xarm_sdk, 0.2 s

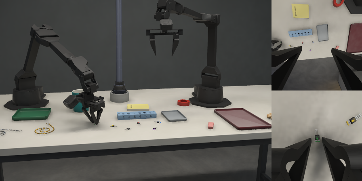R 370 -107 793, -11 11 -99, 77 64 -1, 24. L 297 191 1066, 2 2 -100, 5 100 2, 66. Camera 1613 4 1227, -97 5 -24, 5 100 0
right.set_servo_cartesian([369.6, -106.7, 792.5, -179.3, -8.7, 129.7])
right.set_gripper_position(308)
left.set_servo_cartesian([297.1, 191.0, 1065.8, 179.0, 1.2, 177.0])
left.set_gripper_position(850)

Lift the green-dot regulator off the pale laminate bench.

right.set_servo_cartesian([368.5, -104.4, 792.8, -179.4, -8.7, 129.6])
right.set_gripper_position(323)
